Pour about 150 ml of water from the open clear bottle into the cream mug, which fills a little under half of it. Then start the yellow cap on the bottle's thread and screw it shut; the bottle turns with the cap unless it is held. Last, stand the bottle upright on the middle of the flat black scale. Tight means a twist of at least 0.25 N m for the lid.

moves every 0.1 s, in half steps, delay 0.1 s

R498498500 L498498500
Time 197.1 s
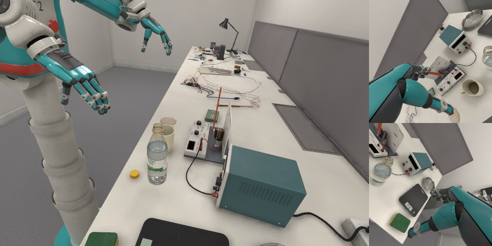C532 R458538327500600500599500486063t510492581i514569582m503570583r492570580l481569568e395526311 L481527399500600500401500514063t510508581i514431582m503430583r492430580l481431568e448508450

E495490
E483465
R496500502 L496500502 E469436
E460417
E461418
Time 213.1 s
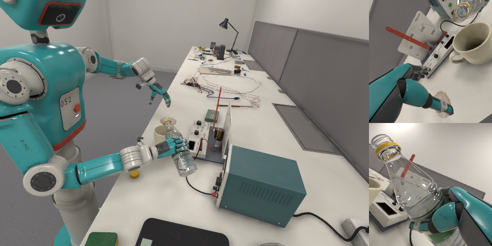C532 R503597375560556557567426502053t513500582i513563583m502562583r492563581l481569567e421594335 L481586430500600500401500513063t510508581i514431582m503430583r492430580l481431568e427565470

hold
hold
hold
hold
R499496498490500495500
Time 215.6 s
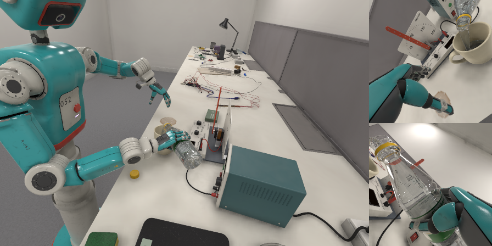C532 R505592373573560534552420530053t513500582i513563583m502562583r492563581l481569567e422594335 L481586430500600500401500513063t510508581i514431582m503430583r492430580l481431568e427565470

hold
hold
hold
hold
hold
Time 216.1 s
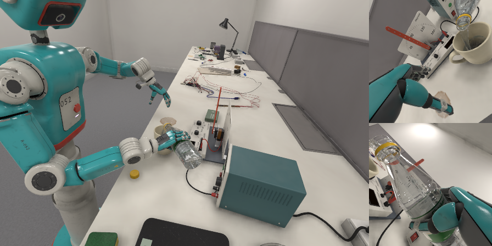C532 R505592373573560534552420530053t513500582i513563583m502562583r492563581l481569567e422594335 L481586430500600500401500513063t510508581i514431582m503430583r492430580l481431568e427565470

hold
hold
hold
hold
hold
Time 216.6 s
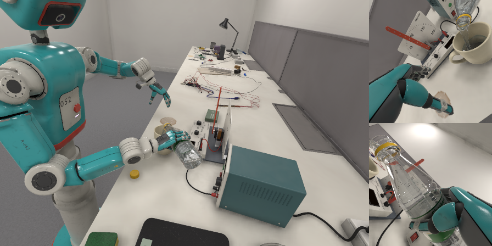C532 R505592373573560534552420530053t513500582i513563583m502562583r492563581l481569567e422594335 L481586430500600500401500513063t510508581i514431582m503430583r492430580l481431568e428565470

hold
hold
hold
hold
hold
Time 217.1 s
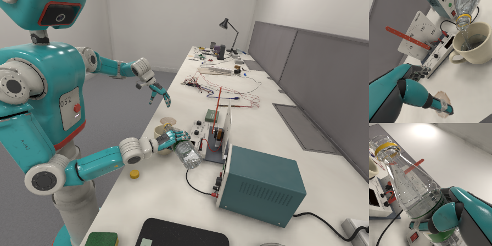C532 R505592373573560534552420530053t513500582i513563583m502562583r492563581l481569567e422594335 L481586430500600500401500513063t510508581i514431582m503430583r492430580l481431568e428565470

hold
hold
hold
hold
hold
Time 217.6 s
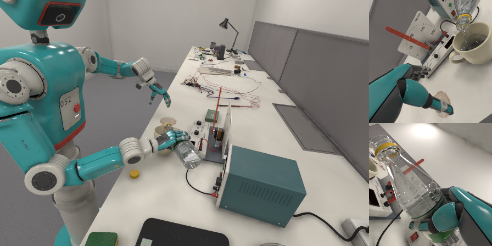C532 R505592373573560534552420530053t513500582i513563583m502562583r492563581l481569567e422594335 L481586430500600500401500513063t510508581i514431582m503430583r492430580l481431568e428565470

hold
hold
hold
hold
hold
